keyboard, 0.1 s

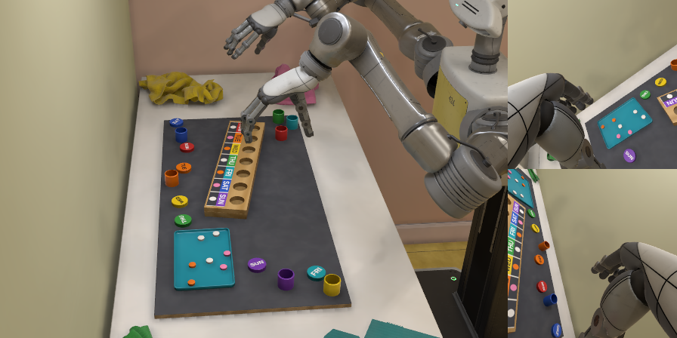R -17 758 1783, -51 86 6, -59 -30 -75, 104, tips 9 -10 133, 25 112 135, 7 113 135, -11 113 131. L 52 680 1202, 0 100 0, 100 0 8, 104, tips 9 10 133, 25 -112 135, 7 -113 135, -11 -113 131. Base. Camera 1015, 0 54 84, 100 0 0

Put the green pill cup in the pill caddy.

R> d12 f11 w6 k2 e4 l5
